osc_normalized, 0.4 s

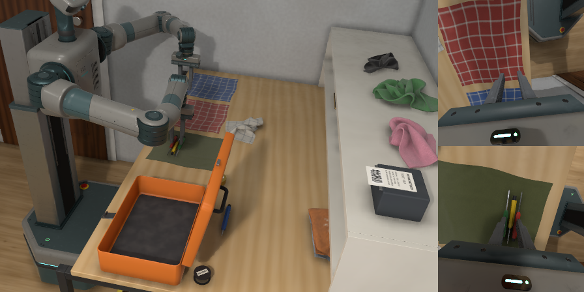R 493 -2 31, 0 -8 -100, -100 0 0, 30. L 438 364 97, 0 -1 -100, -100 0 0, 36. Base. Camera 875 -1472 1068, -11 81 -57, 98 18 6

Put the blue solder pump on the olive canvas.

[0.001, -0.006, 0.026, -0.007, -0.010, 0.000, 0.47, 0.000, 0.000, 0.000, 0.000, 0.000, 0.000, 0.44, 0.000, 0.000, 0.000]
